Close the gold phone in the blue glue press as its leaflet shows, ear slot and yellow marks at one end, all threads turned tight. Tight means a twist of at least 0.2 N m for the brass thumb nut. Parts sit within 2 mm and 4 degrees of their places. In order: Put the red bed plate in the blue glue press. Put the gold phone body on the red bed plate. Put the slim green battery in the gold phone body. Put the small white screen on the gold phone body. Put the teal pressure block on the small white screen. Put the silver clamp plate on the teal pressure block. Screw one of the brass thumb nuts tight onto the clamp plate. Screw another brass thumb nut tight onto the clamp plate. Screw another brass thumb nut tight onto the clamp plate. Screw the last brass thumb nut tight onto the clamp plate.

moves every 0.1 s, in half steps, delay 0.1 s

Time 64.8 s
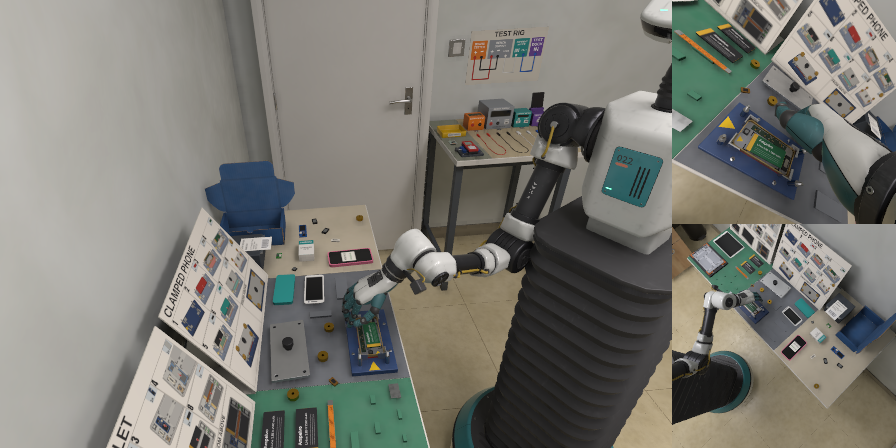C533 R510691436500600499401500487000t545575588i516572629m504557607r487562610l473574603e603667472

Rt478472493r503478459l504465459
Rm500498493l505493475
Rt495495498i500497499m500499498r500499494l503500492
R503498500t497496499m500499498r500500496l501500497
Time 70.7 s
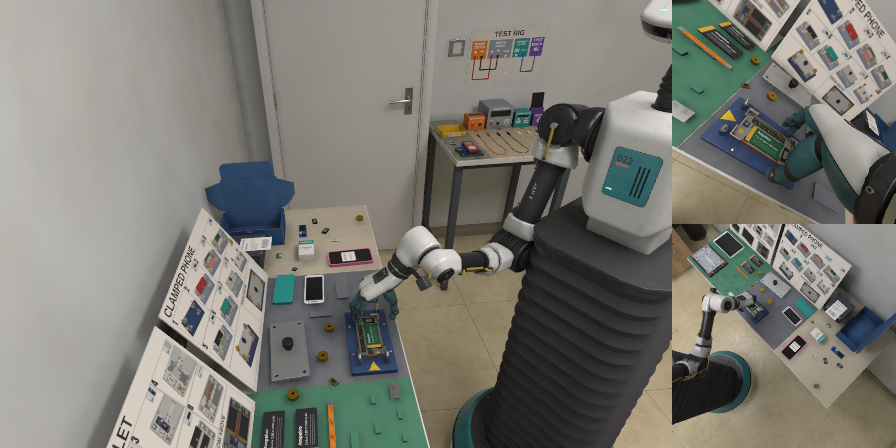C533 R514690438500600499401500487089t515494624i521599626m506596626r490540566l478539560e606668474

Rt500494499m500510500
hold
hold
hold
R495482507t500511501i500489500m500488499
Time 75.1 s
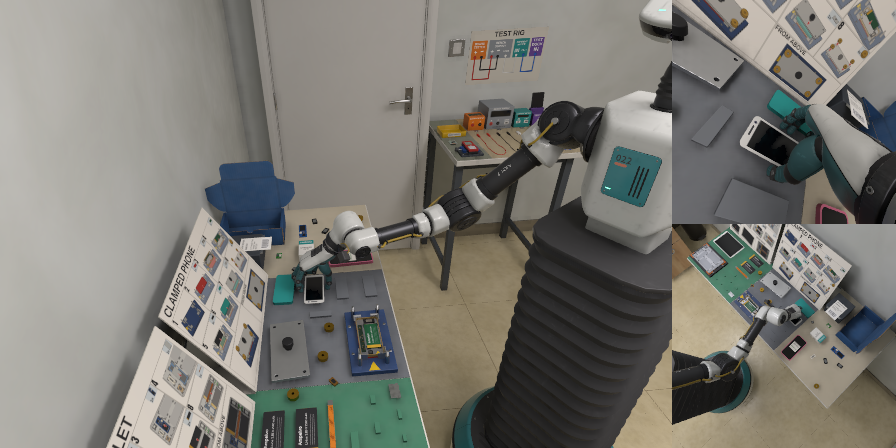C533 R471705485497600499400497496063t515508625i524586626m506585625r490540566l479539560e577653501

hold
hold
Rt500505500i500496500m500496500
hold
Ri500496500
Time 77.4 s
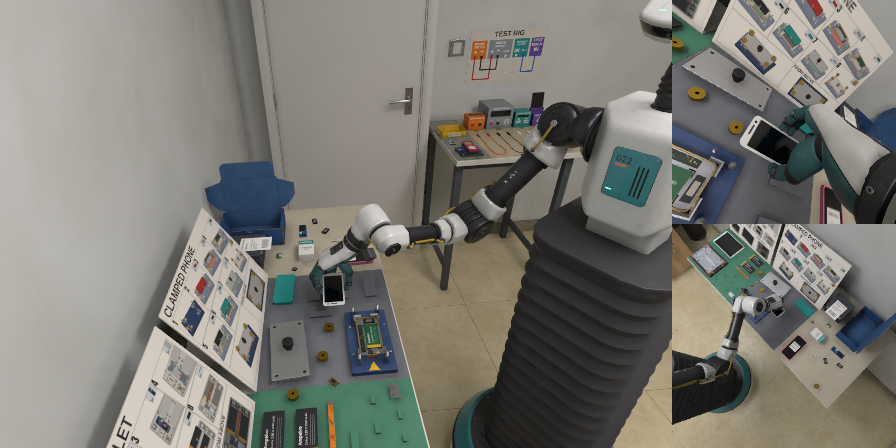C533 R490689461498600500400498494055t515512624i524582626m506581625r490541561l479540555e588662491

R573500407
R570500409
R564504414
R549516435499498498500
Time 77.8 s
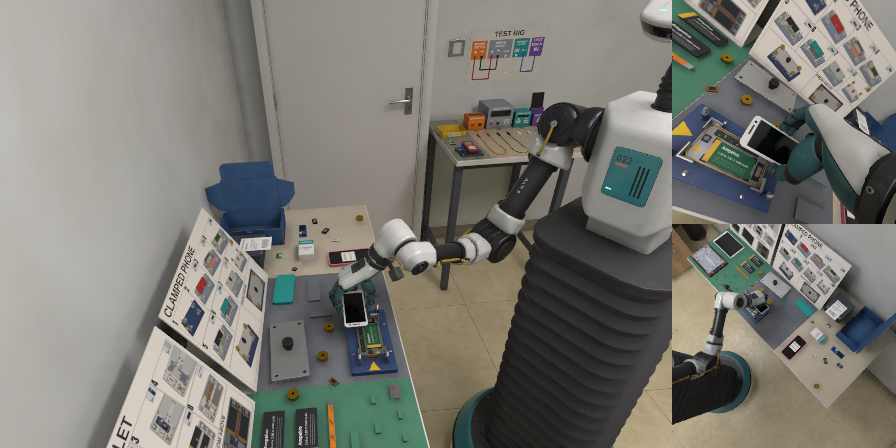C533 R503689443499600500400499493055t515512624i524582626m506581625r490541561l479540555e599666475

R533530459
R517532480
R508524494
R503512497500500500500
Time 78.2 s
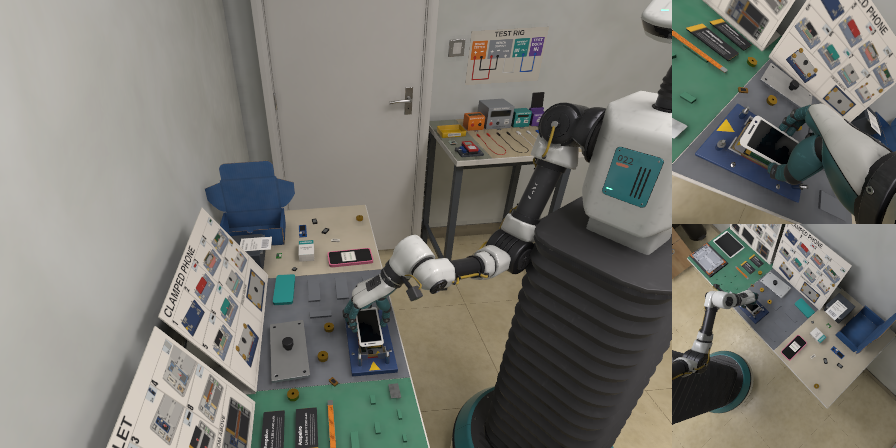C533 R509694435499600500400499492055t515512624i524582626m506581625r490541561l479540555e603667470

hold
hold
hold
hold
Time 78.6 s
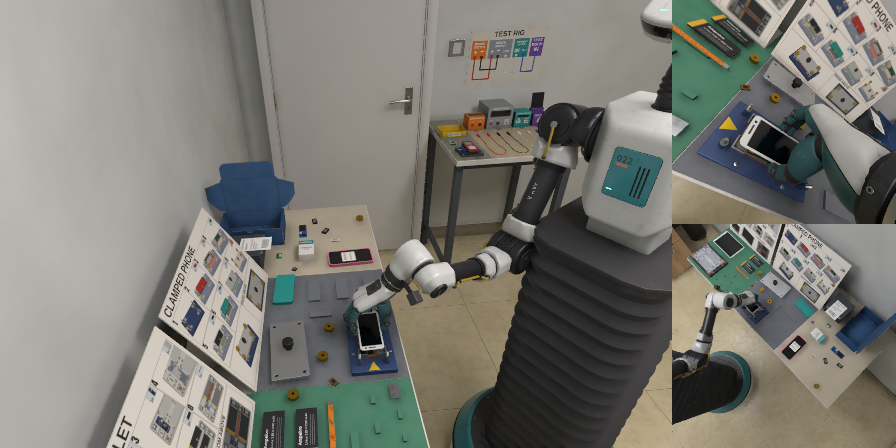C533 R509696435500600500400500492055t515512624i524582626m506581625r490541561l479540555e604667470

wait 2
R501504502498500504500
R503512503497498505500
R504518502
R503516500
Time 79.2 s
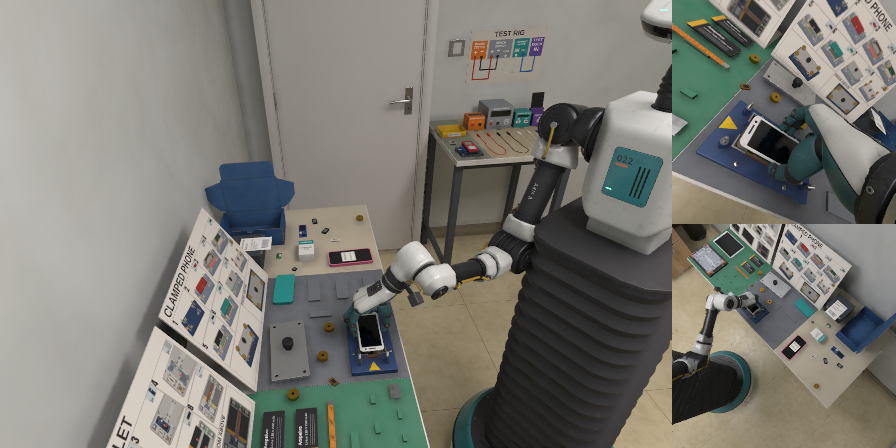C533 R509698435497600498400497491055t515512624i524582626m506581625r490541561l479540555e605668472

R503514500
R502508499
hold
hold
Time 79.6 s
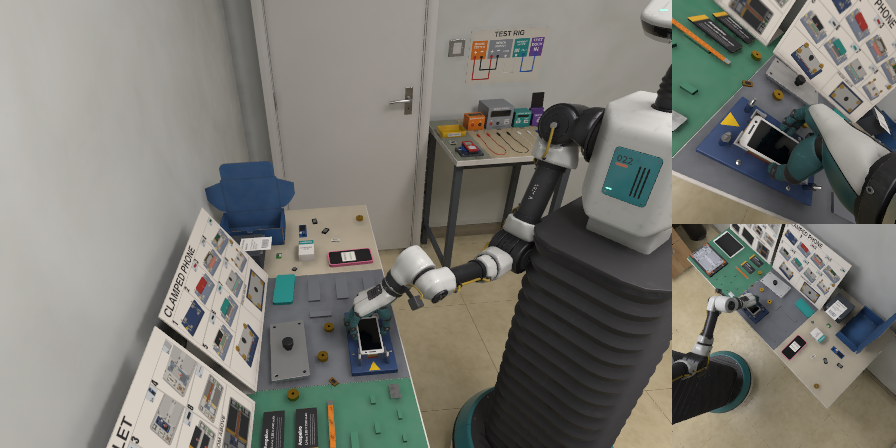C533 R509701435497600498400497491055t515512624i524582626m506581625r490541561l479540555e606668472

R503498500
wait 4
R502500499
hold
hold
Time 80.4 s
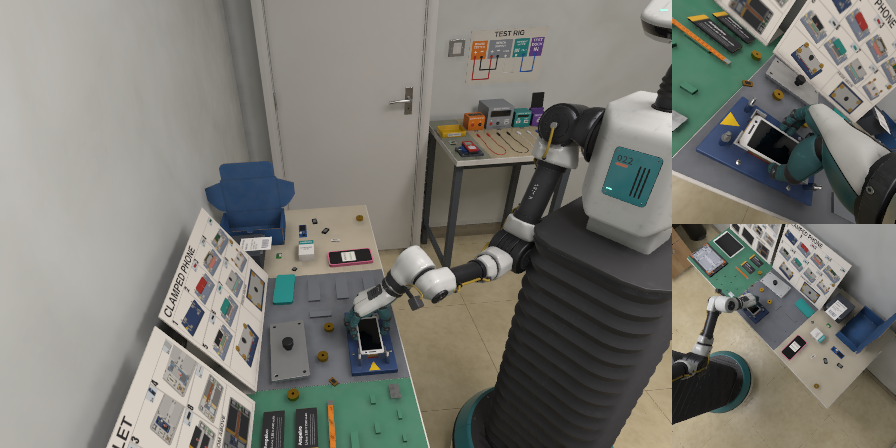C533 R509701435497600498400497491055t515512624i524582626m506581625r490541561l479540555e606668472

hold
Rt500502500i500499500m500499500
Rt501500500i500499500m500499500
Rt500498500i500502500m500502500
Rt500496500i500505500m500505500
Rm500504500
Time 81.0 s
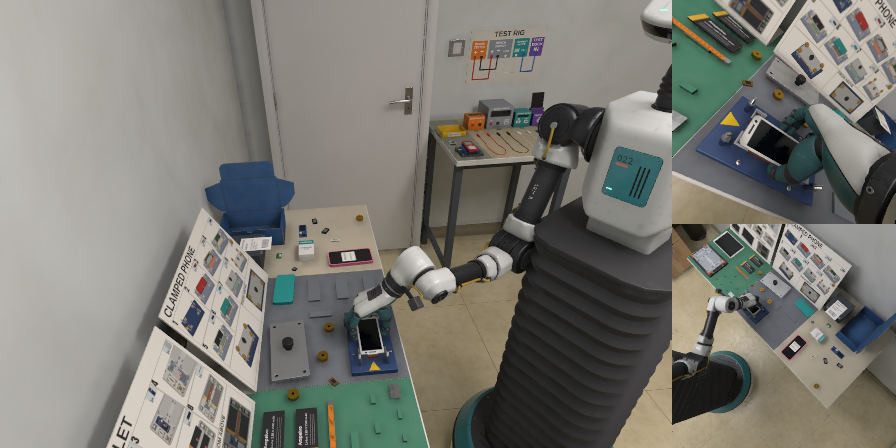C533 R509701435497600498400497491060t516509624i524584626m506583625r490541561l479540555e606668472

Ri500502500r500500501l500500501
Rr500500502l500500502
hold
R502486499m500501500r500500502l500500502
R502470499502500499500r500500502
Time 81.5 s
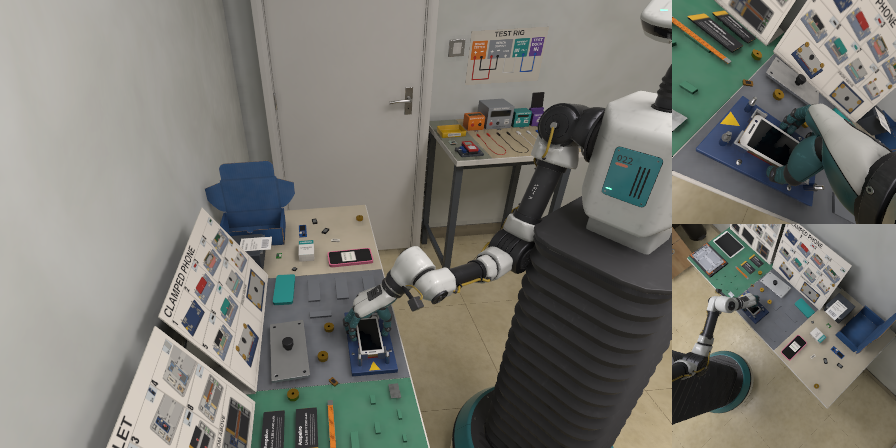C533 R509701435497600498400497491064t515507624i524586626m506586625r490541564l479540557e606668472

R502456499
R502452499503500497500r500500502l500499501
R502456499
R502468499502500496500
